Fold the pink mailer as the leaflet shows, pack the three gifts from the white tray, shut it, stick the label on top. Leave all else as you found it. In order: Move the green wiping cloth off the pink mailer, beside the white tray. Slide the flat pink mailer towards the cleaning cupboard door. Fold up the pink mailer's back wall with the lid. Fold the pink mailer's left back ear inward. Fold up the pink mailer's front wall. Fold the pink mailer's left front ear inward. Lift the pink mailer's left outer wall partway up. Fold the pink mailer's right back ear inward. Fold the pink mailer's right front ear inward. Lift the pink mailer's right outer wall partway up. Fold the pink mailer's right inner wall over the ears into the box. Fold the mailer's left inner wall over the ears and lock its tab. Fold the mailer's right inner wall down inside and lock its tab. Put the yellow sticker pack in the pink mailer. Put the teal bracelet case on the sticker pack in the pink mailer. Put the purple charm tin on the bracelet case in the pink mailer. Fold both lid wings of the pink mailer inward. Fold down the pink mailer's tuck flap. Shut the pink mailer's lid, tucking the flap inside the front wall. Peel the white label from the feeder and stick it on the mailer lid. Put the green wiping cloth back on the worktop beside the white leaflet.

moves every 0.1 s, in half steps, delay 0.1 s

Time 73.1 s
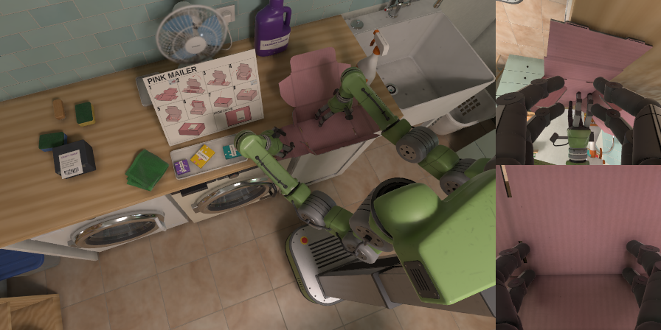C568 R602772419500600500405500468112t518436647i518564647m482564646r482436646e649714359 L545757380559572538444503583033t518525647i518476647m482475646r482524646e564726306

Rr500501501 L493512485481474487500
L495512485479474486500
L493514485479474486500
L493514485481474487500
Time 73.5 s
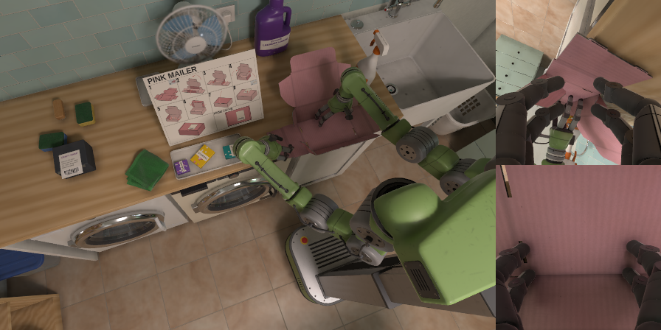C568 R602772419500600500405500468112t518436647i518564647m482564646r482436647e649714359 L544759377558572539429520567033t518525647i518476647m482475646r482524646e566726303

L493514485482474485500
L493514483480474484500
L493514485479474486500
L495514485481474487500
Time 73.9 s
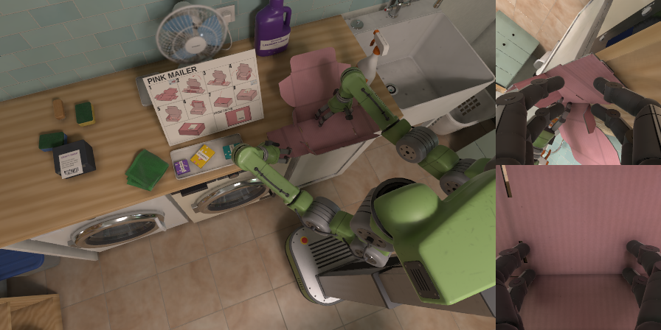C568 R602772419500600500405500468112t518436647i518564647m482564646r482436647e649714359 L543762373557571540420537548033t518525647i518476647m482475646r482524646e567726301

L495512485482474485500
L493514485480474484500
L493514485479474486500
Ri500498501r500500499 L493514483481474487500
